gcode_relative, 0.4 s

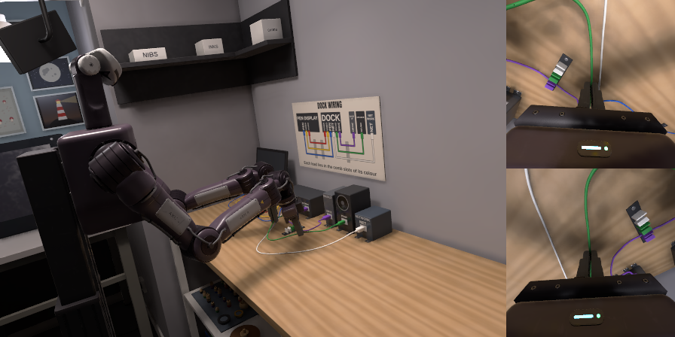R 613 -69 45, 26 -2 -97, 50 86 11, 3. L 598 102 46, 11 7 -99, -61 79 -1, 3. Base. Camera 71 -1085 554, 36 91 -22, 91 -40 -15

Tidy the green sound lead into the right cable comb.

T1 G91 G1 X13.2 Y-21.3 Z10.6 A0.4 B6.0 C-11.5 S0.2
T2 G91 G1 X4.8 Y32.3 Z10.2 A-4.9 B2.1 C11.6 S0.0
